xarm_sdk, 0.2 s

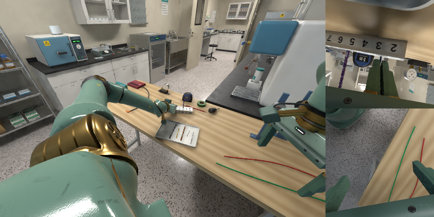R 447 96 229, 0 0 -100, 43 90 0, 110. L 498 651 46, 74 50 -45, -55 83 1, 2. Camera 122 78 503, 38 72 -57, 88 -47 0
right.set_servo_cartesian([446.5, 96.2, 228.6, -180.0, -0.1, 154.8])
right.set_gripper_position(850)
left.set_servo_cartesian([497.6, 650.6, 46.4, 179.0, 63.4, -147.2])
left.set_gripper_position(17)

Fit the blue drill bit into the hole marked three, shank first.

right.set_servo_cartesian([446.8, 96.6, 228.4, -180.0, -0.1, 154.8])
left.set_servo_cartesian([496.9, 651.3, 44.0, 179.0, 63.1, -147.1])
left.set_gripper_position(34)
